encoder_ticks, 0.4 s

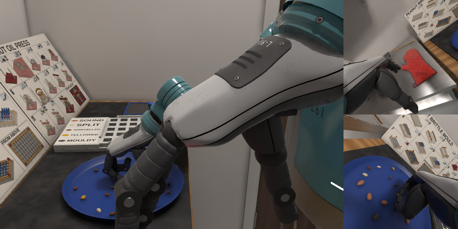R joints 39 28 -45 120 7 -100 62, 493 -168 14, 5 -1 -100, 96 -26 5, 0, tips 18 36 106, 19 53 108, 6 44 69. L joints 78 56 -41 132 66 -106 60, 446 244 237, 0 0 -100, -100 0 0, 96, tips 15 12 123, 21 -106 124, 4 -106 125. Torso joints 279. Base. Camera 517 422 391, -20 -92 -35, -98 21 0
2490,2369,1537,3410,2127,905,2751,0,18,36,106,19,53,108,6,44,69,2935,2683,1581,3553,2800,841,2728,96,15,12,123,21,-106,124,4,-106,125,279,0,0,2048

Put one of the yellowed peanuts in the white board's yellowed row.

2499,2375,1552,3432,2144,879,2743,0,18,38,105,20,51,106,6,44,66,2935,2683,1581,3553,2800,841,2728,96,15,12,123,21,-106,124,4,-106,125,279,0,0,2048
